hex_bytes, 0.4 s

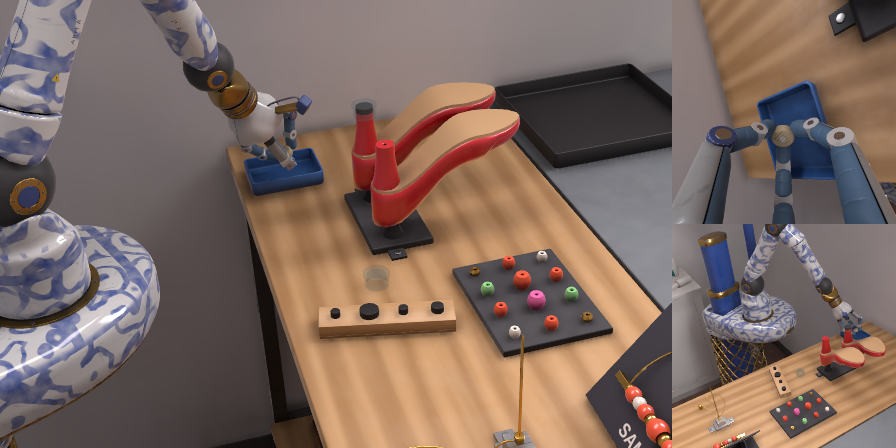R -143 809 1493, 34 84 43, -54 55 -64, 20, tips 0 -19 145, 14 8 145, -16 8 146. Camera 857, -4 54 84, 100 7 0

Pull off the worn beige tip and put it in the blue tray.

76380E8DB800800800DAB80074A8508D185D86871987B881
